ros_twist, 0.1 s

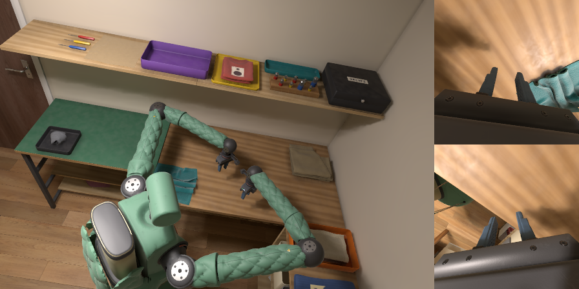R 640 -25 127, -5 -1 -100, 98 18 -5, 38. L 635 208 127, -6 0 -100, -100 -1 6, 37. Base. Camera -204 -563 1547, 48 49 -73, 81 -57 15

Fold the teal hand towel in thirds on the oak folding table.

right_twist: {linear: {x: -0.004, y: -0.001, z: 0.003}, angular: {x: 0.00, y: 0.00, z: 0.00}}
right_gripper: {position: 0.038}
left_twist: {linear: {x: -0.003, y: -0.003, z: 0.003}, angular: {x: 0.00, y: 0.00, z: 0.00}}
left_gripper: {position: 0.036}
cmd_vel: {linear: {x: 0.029, y: -0.097}, angular: {z: 0.57}}
